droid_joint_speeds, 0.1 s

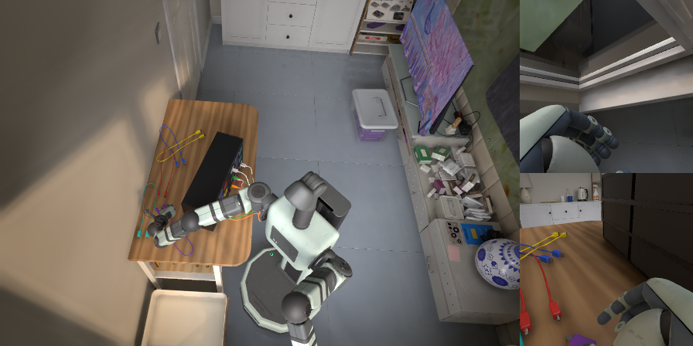R joints 83 22 -8 48 66 -48 134, 342 -609 44, -11 -75 -65, -99 14 1, 14, tips 12 21 104, 13 58 105, 5 36 62, -8 34 56. L joints 130 -3 -40 119 -7 -23 64, 330 433 134, -24 -28 -93, 9 -96 27, 24, tips 12 -21 104, 18 -58 106, 3 -57 105, -10 -58 102. Torso joints 714. Base. Camera 603 278 1658, -40 -38 -83, -74 67 5

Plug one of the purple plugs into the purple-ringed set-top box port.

[-0.37, -0.05, -0.13, -0.41, -0.16, -0.27, 0.06, 0.83, 0.000, 0.000, 0.000, 0.000, 0.000, 0.000, 0.000, 0.000, 0.000, 0.000, 0.000, 0.000, 0.00, 0.00, 0.00, 0.00, 0.00, 0.00, 0.00, 0.71, 0.000, 0.000, 0.000, 0.000, 0.000, 0.000, 0.000, 0.000, 0.000, 0.000, 0.000, 0.000, 0.000, 0.000, 0.000, 0.00]
